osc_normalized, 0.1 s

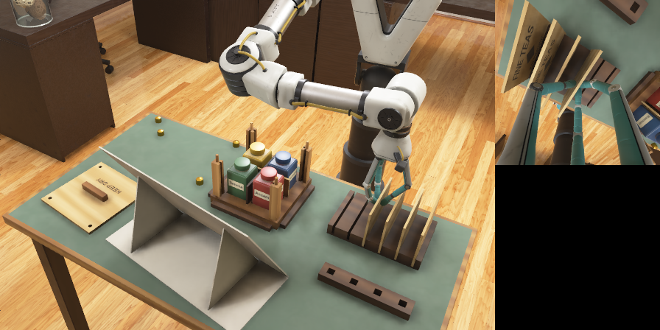R 372 95 898, 0 0 -100, -12 -99 0, 1, tips 0 -9 199, 5 4 199, -4 4 199. Base. Camera 1285 149 1691, -71 -32 -62, -41 91 0

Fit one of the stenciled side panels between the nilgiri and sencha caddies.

[0.000, 0.000, 0.000, 0.000, 0.000, 0.000, 0.73, 0.000, 0.000, 0.000, 0.004, 0.000, 0.008, 0.007, -0.001, -0.002, 0.000, 0.000, 0.000]
